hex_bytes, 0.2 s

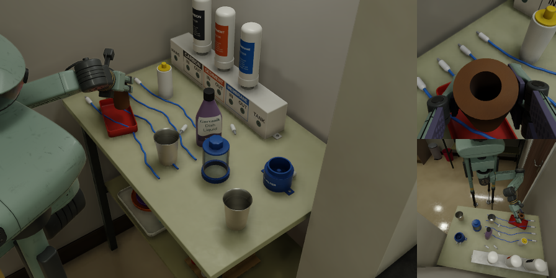R -261 831 1165, 11 64 76, 99 0 -15, 45. Base. Camera 963, 0 67 74, 100 0 0

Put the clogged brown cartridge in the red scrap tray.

81D6E28D386A7FB791B2D800800800
